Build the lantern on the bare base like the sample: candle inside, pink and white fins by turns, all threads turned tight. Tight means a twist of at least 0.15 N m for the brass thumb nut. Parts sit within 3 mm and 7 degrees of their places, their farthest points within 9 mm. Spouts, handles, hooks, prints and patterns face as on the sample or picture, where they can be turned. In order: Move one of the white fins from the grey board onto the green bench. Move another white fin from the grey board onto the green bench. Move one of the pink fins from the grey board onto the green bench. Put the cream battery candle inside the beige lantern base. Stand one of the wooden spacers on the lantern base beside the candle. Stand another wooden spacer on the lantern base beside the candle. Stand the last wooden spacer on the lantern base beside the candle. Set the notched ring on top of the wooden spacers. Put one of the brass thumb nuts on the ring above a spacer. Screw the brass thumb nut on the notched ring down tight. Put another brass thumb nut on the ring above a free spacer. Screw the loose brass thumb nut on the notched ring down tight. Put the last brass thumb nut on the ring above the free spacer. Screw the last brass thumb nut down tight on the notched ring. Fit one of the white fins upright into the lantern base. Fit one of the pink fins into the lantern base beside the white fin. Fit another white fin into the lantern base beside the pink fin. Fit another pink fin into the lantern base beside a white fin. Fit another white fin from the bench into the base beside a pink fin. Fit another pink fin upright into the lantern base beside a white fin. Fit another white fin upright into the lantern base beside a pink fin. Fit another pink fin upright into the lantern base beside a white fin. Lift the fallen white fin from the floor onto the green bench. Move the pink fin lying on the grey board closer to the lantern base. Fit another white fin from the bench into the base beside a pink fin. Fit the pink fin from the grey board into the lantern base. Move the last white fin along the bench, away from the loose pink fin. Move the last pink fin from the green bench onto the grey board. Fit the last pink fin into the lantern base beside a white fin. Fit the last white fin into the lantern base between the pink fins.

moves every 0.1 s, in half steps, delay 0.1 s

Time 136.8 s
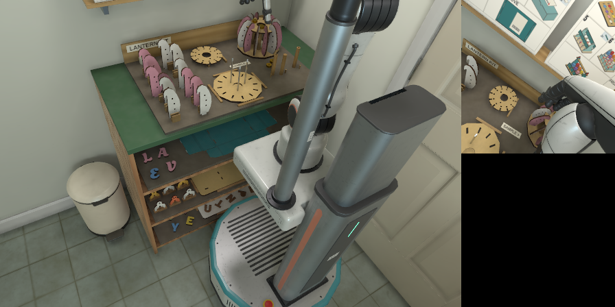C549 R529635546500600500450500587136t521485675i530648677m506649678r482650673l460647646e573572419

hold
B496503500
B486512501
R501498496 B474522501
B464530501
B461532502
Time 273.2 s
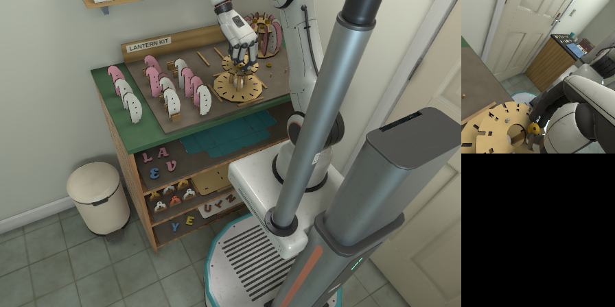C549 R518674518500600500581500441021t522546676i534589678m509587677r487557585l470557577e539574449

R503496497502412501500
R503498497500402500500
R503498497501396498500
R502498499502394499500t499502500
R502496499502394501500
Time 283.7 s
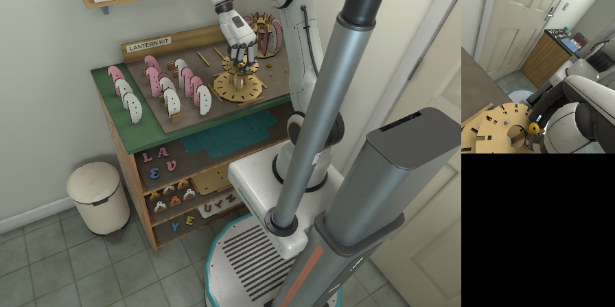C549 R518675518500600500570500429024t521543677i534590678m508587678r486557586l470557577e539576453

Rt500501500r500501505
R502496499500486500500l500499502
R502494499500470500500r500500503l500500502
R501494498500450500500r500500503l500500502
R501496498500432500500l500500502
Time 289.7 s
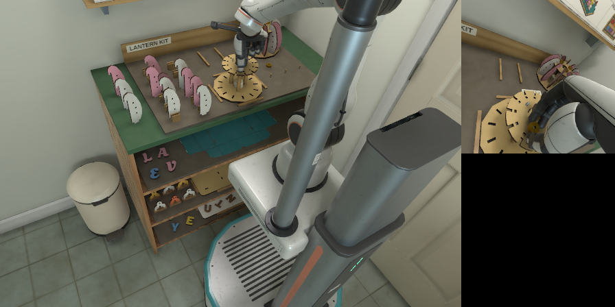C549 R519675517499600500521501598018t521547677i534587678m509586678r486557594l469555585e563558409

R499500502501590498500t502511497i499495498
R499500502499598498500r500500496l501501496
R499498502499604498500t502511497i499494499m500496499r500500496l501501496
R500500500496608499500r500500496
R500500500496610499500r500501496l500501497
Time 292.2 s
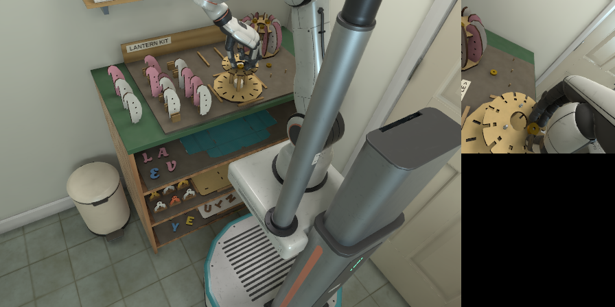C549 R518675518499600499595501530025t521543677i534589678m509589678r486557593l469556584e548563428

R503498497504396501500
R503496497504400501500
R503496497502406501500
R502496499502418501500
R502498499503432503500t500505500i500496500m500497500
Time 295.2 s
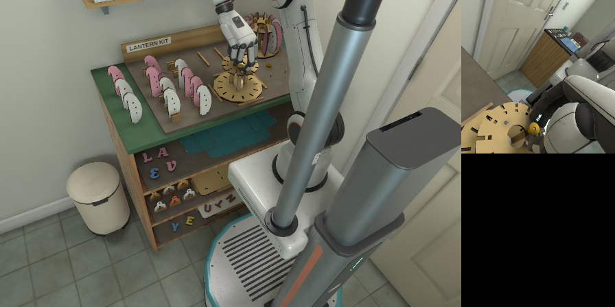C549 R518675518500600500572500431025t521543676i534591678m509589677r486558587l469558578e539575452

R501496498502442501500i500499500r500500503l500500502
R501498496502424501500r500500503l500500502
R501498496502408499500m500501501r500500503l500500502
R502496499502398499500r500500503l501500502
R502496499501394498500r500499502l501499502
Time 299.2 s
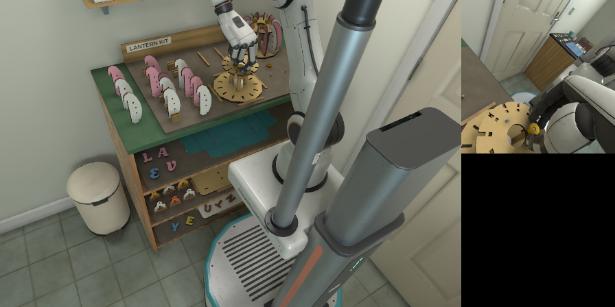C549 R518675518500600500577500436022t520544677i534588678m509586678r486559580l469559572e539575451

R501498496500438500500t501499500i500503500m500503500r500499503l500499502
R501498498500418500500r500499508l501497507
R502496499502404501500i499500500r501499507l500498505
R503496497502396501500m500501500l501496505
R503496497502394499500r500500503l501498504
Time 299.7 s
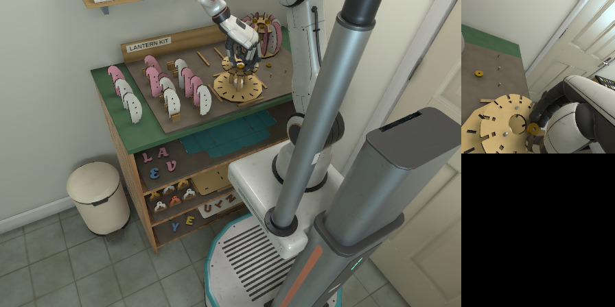C549 R519675517499600500600501509026t521543677i534590678m509589678r486558587l469556578e543566435

R502498499502394499500r499500503l502498504
R502498499502396501500
R503496497502398501500r500500503l501500502
R503496497502402501500r500500503l500501502
R503498497501410502500r500500503
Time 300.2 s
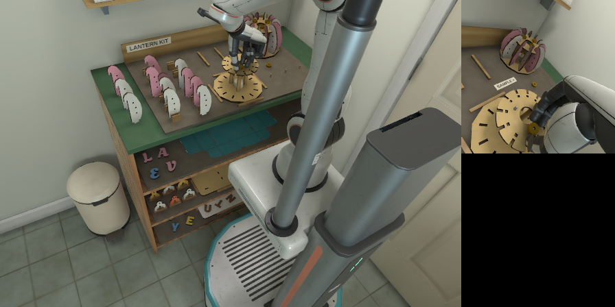C549 R519675517501600499548501587026t521543677i533590678m509590678r486557592l470555583e560559414

R502498499501424502500l500501502
R502498501503442503500t500506500i500494500m500495500
R502500501503460503500
Rt500506500i500493500m500495500
R504500501501508502500i500498499m500499500
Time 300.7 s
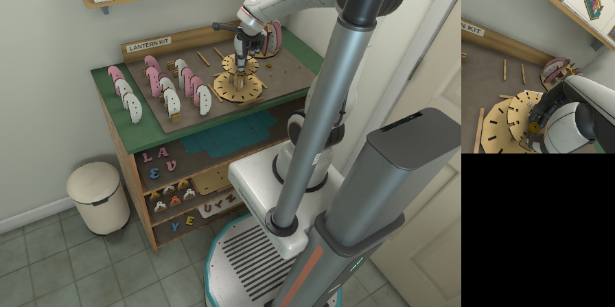C549 R519675517500600500503500600018t521547677i534586679m509586678r486557594l470555585e565558405

R502502499500534500500t500505498i499495498m500498499r500500499l500500499
R501502498500556500500t501510497i499494498m500496498r500500496l501500496
R500500500500574500500t501512496i499492497m499494497
R500498500498588499500i499492498r500500496l501501496
R500500500499596498500r500500496l501501496
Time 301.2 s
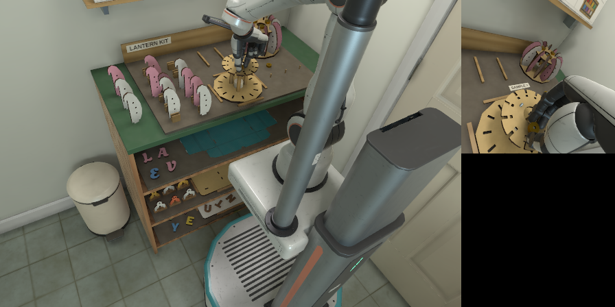C549 R519675517499600500555500584015t521548677i534585678m509584677r486557590l470556581e559559414

R500500500499602498500m500497499r500500496
R500500500498606499500t502512497r500501496l501501497
R502500501496610499500r500501496l500501497
R502500501496612499500
R500500500496612501500r500501496l500501497
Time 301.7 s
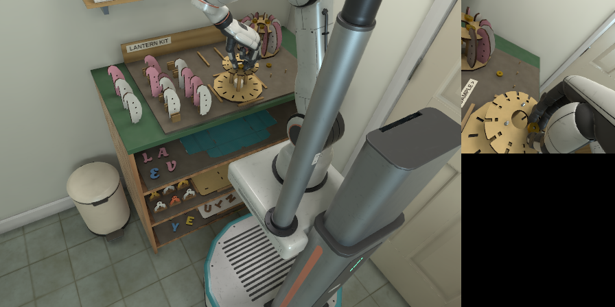C549 R518675517500600502600500499015t520548677i534585679m509584677r486558584l470558576e542567437

R502500501498610501500
R502500501498598501500t503512497r499501497l500501497
R502500501498578501500
R504500499497544503500r499502498l500501499
hold
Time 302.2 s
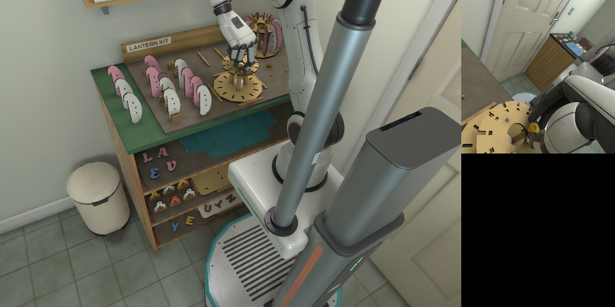C549 R518675518501600501571500429015t520548677i534584679m509584677r486559580l469559572e539576453

R502498499499502502500
hold
hold
hold
R503498497498498501500t503509497i499495498m500498499
R505498497498496501500t501503500i500499500m500499500
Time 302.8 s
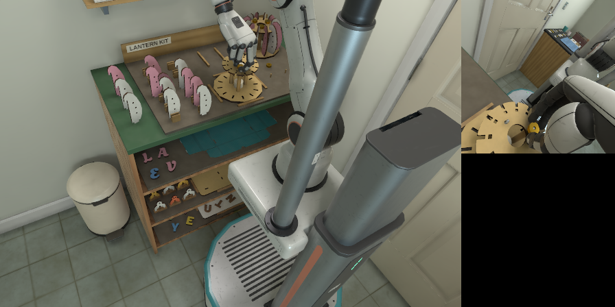C549 R518675518500600500570500429015t521547677i534584678m509584677r485560579l469559572e539576453

R504498499499494502500t500499500i500501500m500501500
R502498499500492500500t500499500i500502500m500502500
R502496499500484500500t500499500i500503500m500503500
R501496498499474502500t500499499i500503500m500503500
R501494498499454502500t500497499i500504500m500504500
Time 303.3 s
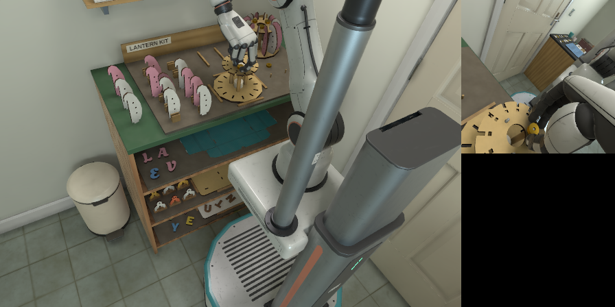C549 R518675517500600500579500438021t520544677i535587679m509586677r485560579l469559572e539575451

R502496499500432500500m500502500r500500501l500500501
R503498497502412501500t501498500m500502500r501497504l500500504
R503498497502402501500t501500500r500497509l501497507
R501496498502394501500t501501500r500499506l501498504
R501496498502394501500i499500500r500499504l501497507
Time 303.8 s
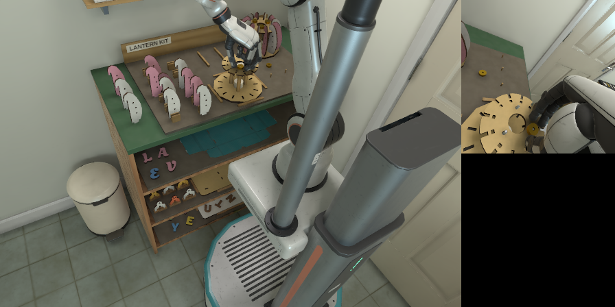C549 R519675517499600499599501515026t521542676i535590678m509589677r486557587l469557578e544565434

R503498497502394501500r500500503l501499505
R505498497502394501500l501499505
R502496499504400501500r500500503
R502496499503404503500r500500503l500500502
R503498497501412502500r500500503
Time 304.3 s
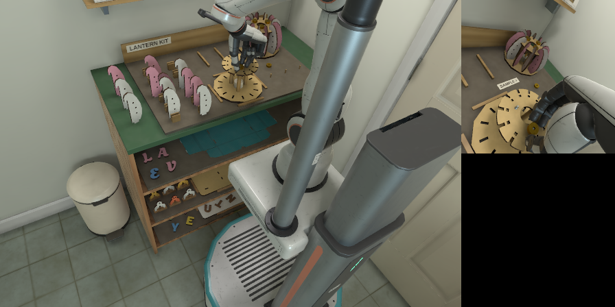C549 R519675517500600499544501590026t521543676i534590678m509589677r486557591l470556584e560559413

R502498499501426502500t500501500i500497499r500500503
R502498501503448503500t500504500i500494499m500496500
R504500501503468503500i500494500m500496501
R502502501502492501500t500504500
R502500501502514501500t500504500i500501500m500496500
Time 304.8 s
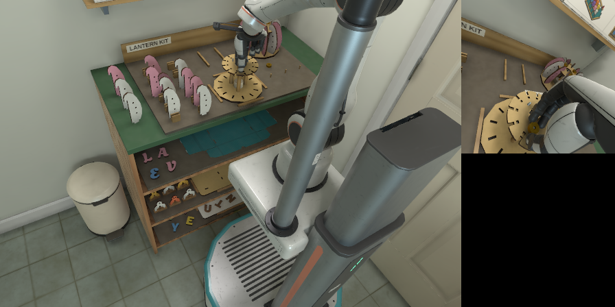C549 R519675517500600499504501600018t521546676i534586679m509586678r486557594l469556585e565558406

R501500498499540502500t500499500m500494499
R501500498499562502500t501502499i499496499m500498499r500500499l501500499
R500500500500578500500t501506498i499492498m500498498r500501497l501500497
R500500500499592498500t501511497i499491498m500496498r500500496l501501496
R500500500499600498500r500500496
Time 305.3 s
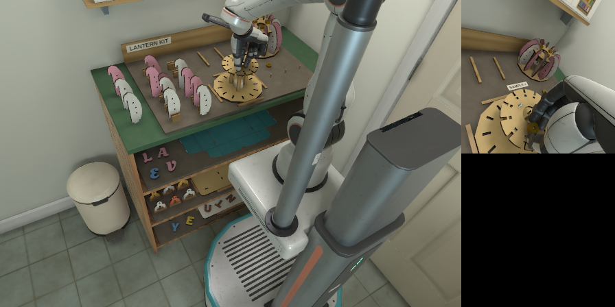C549 R519675517499600500559501581015t521548676i534585678m509583677r486557591l470556582e558559415

R500500500499604498500m500497499r500500496l501501496
R500500500497606497500r500500496
R500500500496612499500r500500496l501501497
R500500500496612499500t502510497r500501496l500501497
R502500501498612499500
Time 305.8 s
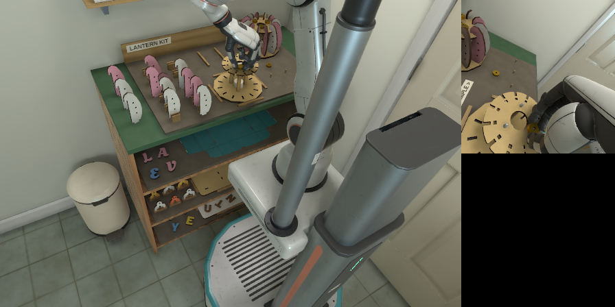C549 R518675517500600501600500493014t520548676i534584678m509582677r486557585l470558577e542568438

R502500501498608501500r499501496l500500497
R502500501498596501500r499501496l500501497
R502500501498570501500
R502500499498534501500r500502498l500501498
hold
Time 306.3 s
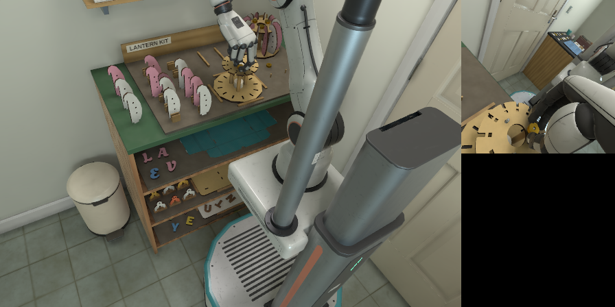C549 R518675518501600500570500429014t520548676i534584678m509582677r486559581l469559573e539576453

hold
R502498499499498502500t503508498i499495499m500499500r499501499
R502498499499496502500t501503500i499498500r499500500
R502498499500494500500t500499500i500501500m500501500r500499500
R502498499500492500500t500499500
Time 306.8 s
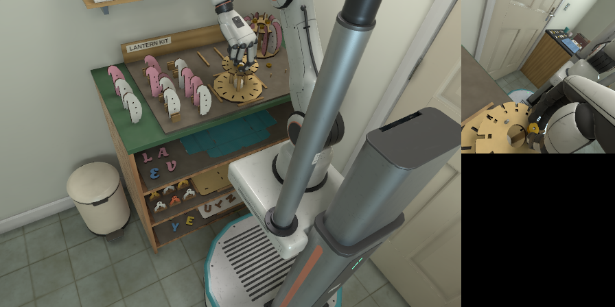C549 R518675518500600500572500430015t520547676i534584679m509582677r486559580l469559573e539576452

R502496499500486500500t500499500i500502500m500502500
R502494499500474500500t500498500i500503500m500503500
R501496498500454500500m500503500
R501498498500432500500t500498500
R501498496500414500500t500499500i500502500m500503500r500499502l500499502
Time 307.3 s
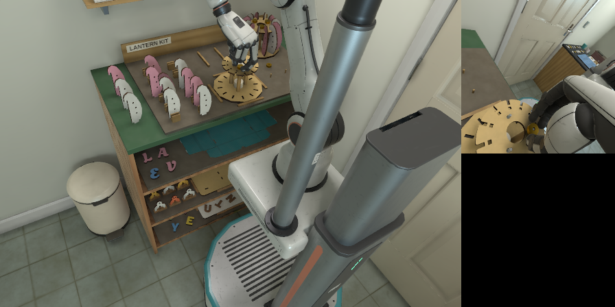C549 R518675518500600499591500459022t520544676i534588678m509586677r486559580l469559573e539572446

R503496497502400501500t501500500l501498505
R503496497502396501500t501500500m500503501r500499508l500498504
R502496499502394501500r500499506l501498507
R502498499502394501500
R503498497502396501500r500500503l501499506
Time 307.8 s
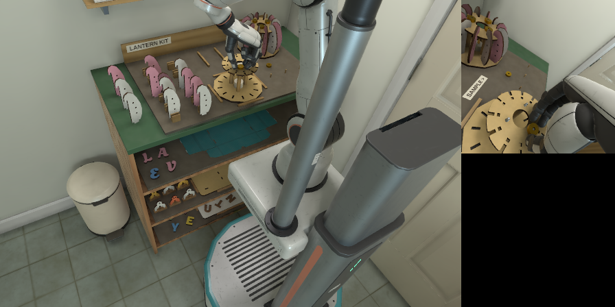C549 R519675518500600499585501552024t521544676i534589678m509589678r486557588l469556580e550562425

R503498497502398501500r500500503l501499503
R502496499503404503500r500500503l500500502
R502496499503414503500r500500503l500500502
R502496499503426503500t500501500i499497500m500498500r500500503
R502500499501446502500t500504500i499494500m500495500
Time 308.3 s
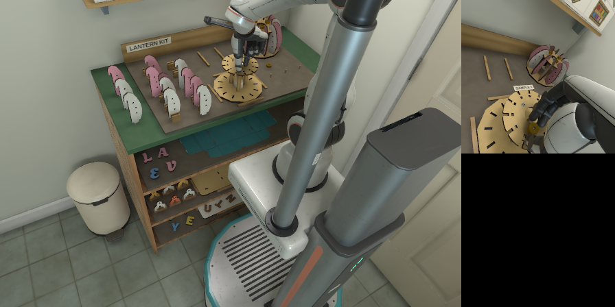C549 R519675517500600499517501599024t521544676i534589678m509589678r486557592l469556585e564558408

R504502501501468502500i500494500m500495500
R502502501501494502500t500504500i500498499m500495500
R502500499501516502500t500504500i500500499m500495500
R501500498500540500500t500499500i499497499m500499500
R500500500500560500500t501502499i499494499m500498498l501500499
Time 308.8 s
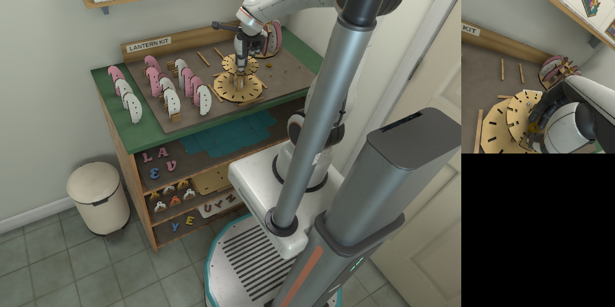C549 R519675517499600499517501599016t521548677i534587678m509584679r486557593l469556585e564558407

R500500500500578500500t501506498i499491498m500496497r500500496l501500496
R500500500498592499500t501511497i499491498m500495497
R500500500499600498500r500500496l501501496
R500500500499606498500i498493498r500500496l501501496
R500500500497608497500m500497499r500500496
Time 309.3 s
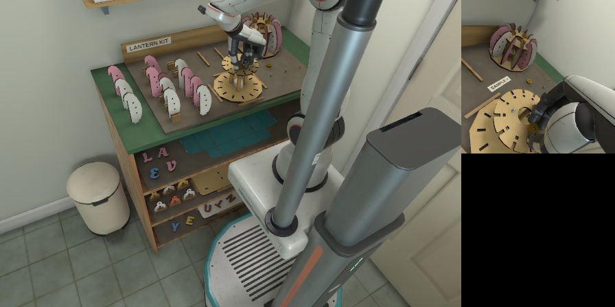C549 R519675517499600501585500552014t521547676i534583679m509582677r486557588l470557580e551561424

R500500500496610499500t502511497r499501496l500501497
R500500500496612499500r499501496l500501497
R500500500496614499500
R500500500498608501500r500501496l500501497
R502500501498594501500
